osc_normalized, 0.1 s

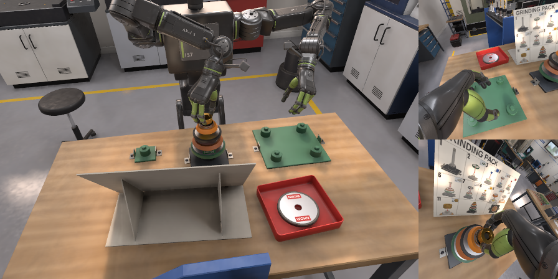R 456 -14 195, 0 0 -100, 71 -71 0, 32, tips 14 23 124, 24 70 125, 5 71 126, -10 43 56, -22 42 51. L 379 299 155, 4 -47 -88, -100 -10 0, 62, tips 15 -8 124, 24 -85 125, 6 -85 126, -10 -40 66, -21 -40 59. Base. Camera 1176 -69 723, -75 6 -66, 12 99 -4

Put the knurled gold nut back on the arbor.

[0.001, 0.003, 0.004, -0.003, 0.002, -0.337, 0.63, 0.000, 0.000, 0.000, 0.000, 0.000, 0.000, 0.000, 0.000, 0.000, 0.000, 0.000, 0.000, 0.000, 0.000, 0.000, -0.003, 0.004, 0.000, 0.000, 0.000, 0.000, -0.28, 0.000, 0.000, 0.000, 0.000, 0.000, 0.000, 0.000, 0.000, 0.000, 0.000, 0.000, 0.000, 0.000, 0.000, 0.000, 0.000, 0.000, 0.000]
